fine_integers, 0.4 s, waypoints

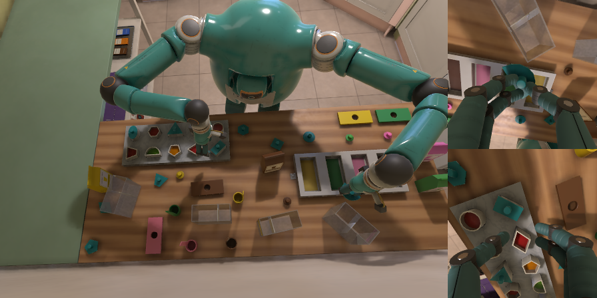R 382 -118 979, 4 2 -100, 100 -3 4, 37, tips 0 -27 145, 12 26 147, -12 27 147. L 473 376 1044, 0 1 -100, 37 -93 -1, 3, tips 0 11 146, 12 -14 147, -12 -5 145. Base. Camera 697 64 1841, -34 -13 -93, -21 98 -6
38249,-11773,97899,22401,21832,594,3673,0,-2741,14528,1151,2628,14678,-1152,2657,14655,47274,37564,104368,-30733,-5970,6,348,0,1117,14558,1151,-1395,14750,-1151,-486,14515,0,0,0

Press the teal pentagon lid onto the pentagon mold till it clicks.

48506,-20411,99917,22508,21749,583,3682,0,-2718,14553,1151,2641,14672,-1151,2665,14702,43947,22477,105030,-31400,-241,49,0,0,564,14357,1152,-615,14492,-1152,-472,14505,-9,7,0
